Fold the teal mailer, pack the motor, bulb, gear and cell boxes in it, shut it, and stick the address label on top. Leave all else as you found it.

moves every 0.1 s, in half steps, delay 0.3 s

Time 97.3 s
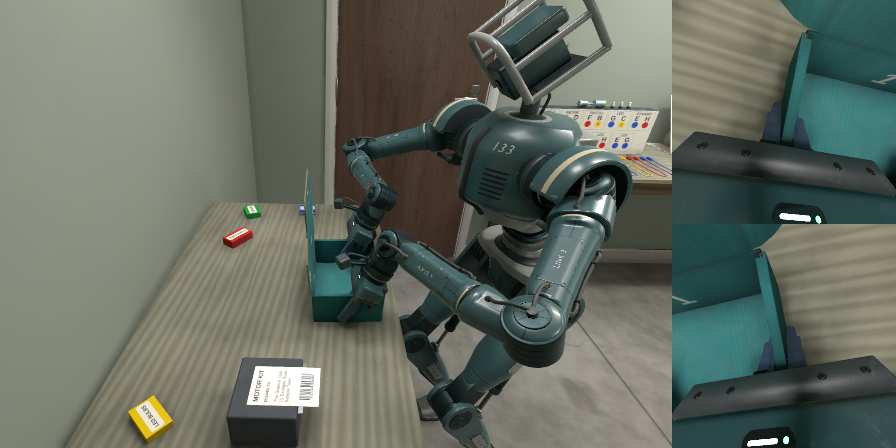C529 R508656480451587500497498600010e524606554 L510657423452588498499501600010e578607361

hold
hold
R501500497500500500500 L500500500
hold
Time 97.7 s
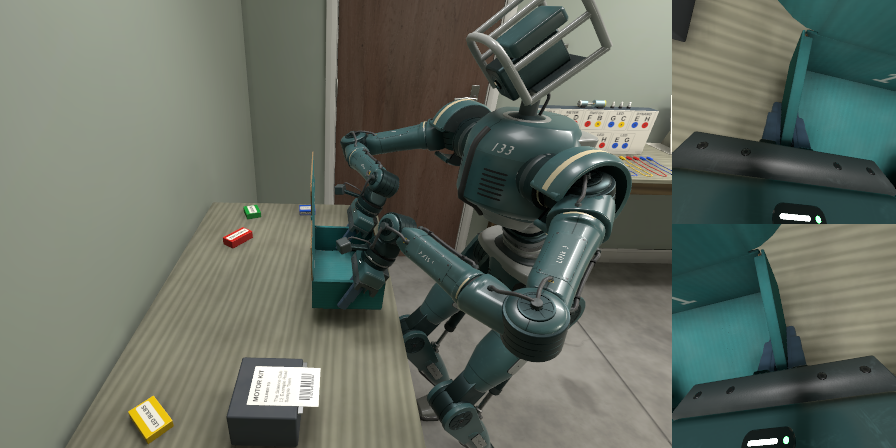C529 R508646480450587499497499600010e522600554 L509647423452588499499501600010e576602360

hold
R500500500
B504495495
B510487488
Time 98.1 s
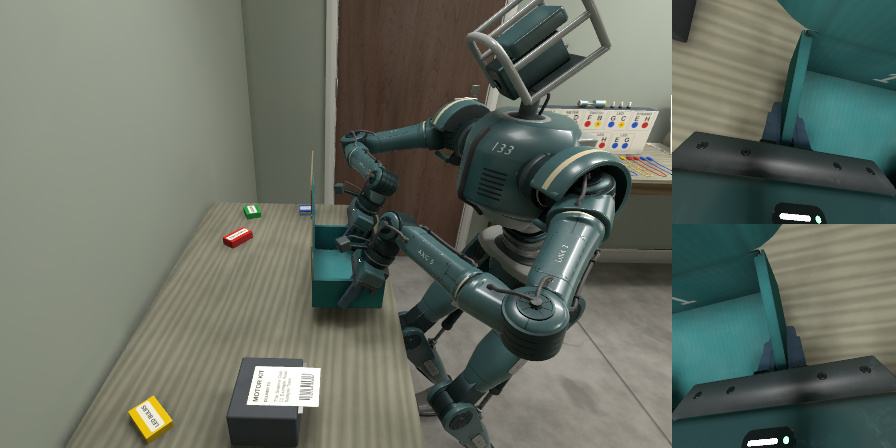C529 R508646480450587500497499600010e522600554 L509647423452588499499501600010e576602360

B517478481
B520473477
B520473477
B516479481
